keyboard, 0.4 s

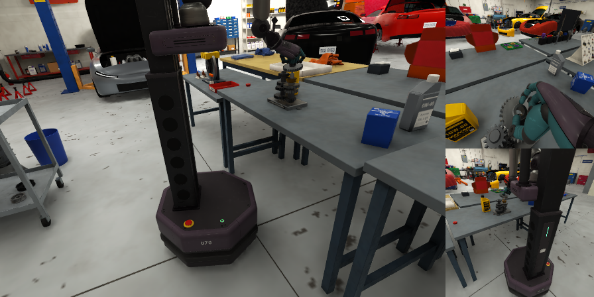R 316 189 1152, 26 83 49, 89 -1 -46, 15, tips 20 26 108, 20 67 109, 6 45 62, -10 43 56, -22 42 51. Base. Camera 1059, -3 47 88, 100 7 0

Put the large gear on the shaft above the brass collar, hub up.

> d1 f18 w1 x15
